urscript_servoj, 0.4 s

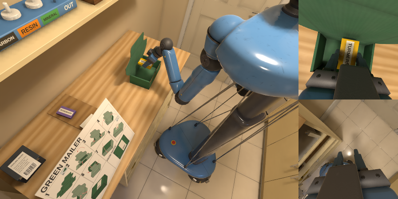R joints 15 -12 125 7 -88 -16, 432 -286 -9, 42 0 -91, 2 -100 1, 36. L joints 5 4 133 -17 -110 29, 475 311 123, 40 31 -86, 68 -73 6, 54. Torso joints 685. Base. Camera -259 714 889, 48 -31 -82, -43 -90 9
servoj([0.2674, -0.2135, 2.1764, 0.1140, -1.5421, -0.2723]) # right
rq_move(156) # right
servoj([0.0888, 0.0692, 2.3197, -0.2918, -1.9127, 0.5108]) # left
rq_move(110) # left
set_torso([0.685])
set_base([0.000, 0.000, 0.0000])

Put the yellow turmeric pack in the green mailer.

servoj([0.0918, 0.0521, 2.3063, -0.2844, -1.8831, 0.5178]) # left
rq_move(116) # left
